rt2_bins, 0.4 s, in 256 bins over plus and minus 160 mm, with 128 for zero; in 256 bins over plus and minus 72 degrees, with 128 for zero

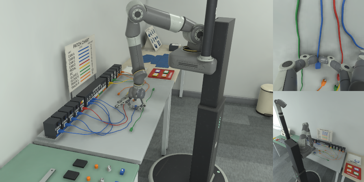R 381 154 5, 14 -6 -99, 93 35 11, 1, tips 0 -14 158, 30 125 157, 0 10 161, -30 122 160. Base. Camera -402 1521 820, 45 -80 -40, -87 -50 1

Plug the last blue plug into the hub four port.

0 128 128 133 128 128 129 255 128 128 127 128 123 132 128 126 125 128 123 132 128 128 128
